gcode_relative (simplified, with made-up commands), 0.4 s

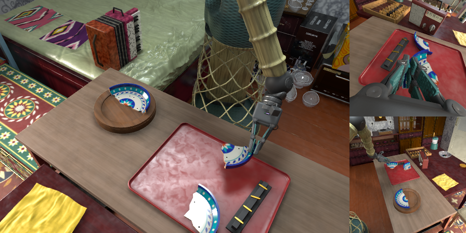R 843 48 128, 76 -23 -62, -32 -95 -4, 6. Camera 1400 -120 829, -67 -12 -73, -18 98 1

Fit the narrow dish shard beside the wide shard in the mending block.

G91 G1 X-24.8 Y-81.2 Z18.1 A-0.2 B-0.1 C-3.9 S0.0
